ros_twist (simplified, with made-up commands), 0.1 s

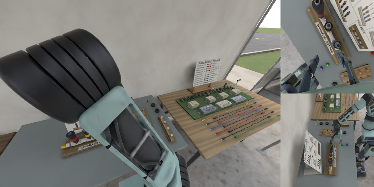R 405 248 206, 0 2 -100, 98 -21 0, 70. Base. Camera 1 106 754, 74 -27 -62, -34 -94 0

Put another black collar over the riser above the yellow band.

twist: {linear: {x: -0.065, y: -0.223, z: -0.024}, angular: {x: 0.00, y: 0.00, z: 0.90}}
gripper: {position: 0.070}
cmd_vel: {linear: {x: 0.000, y: 0.000}, angular: {z: 0.00}}
